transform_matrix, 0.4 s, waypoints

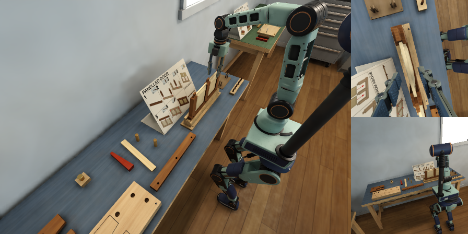R 427 -109 252, -1 1 -100, -100 -1 1, 42. Base. Camera 127 763 835, 37 -56 -74, -83 -56 1
matrix: 0.006 -1.000 -0.015 0.427 -1.000 -0.006 0.011 -0.109 -0.011 0.015 -1.000 0.252; gripper: 0.042
base: 0.000 0.000 0.000

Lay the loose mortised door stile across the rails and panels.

matrix: 0.068 -0.996 -0.049 0.435 -0.997 -0.069 0.026 -0.042 -0.029 0.048 -0.998 0.305; gripper: 0.050
